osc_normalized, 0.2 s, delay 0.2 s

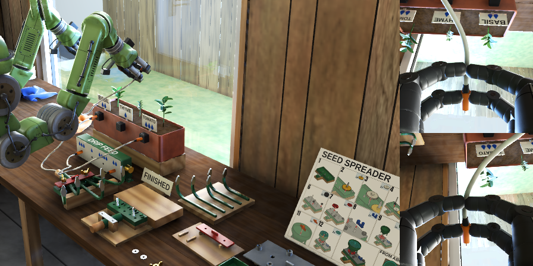R 603 -155 1246, 67 6 -74, -2 100 6, 0, tips 20 -8 131, 18 6 129, -18 10 129, -18 -11 129. L 602 157 1245, 67 -5 -74, 2 100 -5, 0, tips 17 6 131, 18 -7 133, -18 -11 129, -18 10 129. Base. Camera -474 -1560 1798, 64 66 -40, 73 -69 2

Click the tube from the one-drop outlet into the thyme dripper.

[0.000, 0.008, 0.001, -0.004, 0.000, 0.000, 1.00, 0.000, 0.000, 0.000, 0.000, 0.000, 0.000, 0.000, 0.000, 0.000, 0.000, 0.000, 0.000, 0.000, 0.008, -0.001, -0.004, 0.000, 0.000, 1.00, 0.000, 0.000, 0.000, 0.000, 0.000, 0.000, 0.000, 0.000, 0.000, 0.000, 0.000, 0.000, -0.004, 0.223, 0.000]
